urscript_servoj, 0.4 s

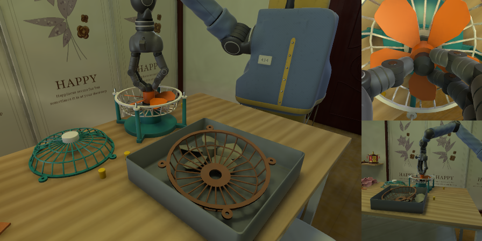R joints 144 36 -140 109 -65 35 -149, 718 -296 162, 0 0 -100, 51 -86 0, 18, tips 0 -21 176, 15 19 178, -15 19 177. Torso joints 459. Base. Camera 1295 236 384, -75 -51 -43, -56 83 -1
servoj([2.5216, 0.6246, -2.4373, 1.9017, -1.1405, 0.6164, -2.6017])
rq_move(226)
set_thumb([0.000, -0.021, 0.176])
set_index([0.015, 0.019, 0.178])
set_middle([-0.015, 0.019, 0.177])
set_torso([0.459])
set_base([0.000, 0.000, 0.0000])

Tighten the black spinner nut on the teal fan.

servoj([2.4938, 0.6461, -2.3872, 1.8944, -1.1897, 0.5988, -2.2123])
rq_move(251)
set_thumb([0.000, 0.008, 0.160])
set_index([0.015, -0.004, 0.167])
set_middle([-0.015, -0.004, 0.167])
set_base([0.000, 0.000, 0.0001])
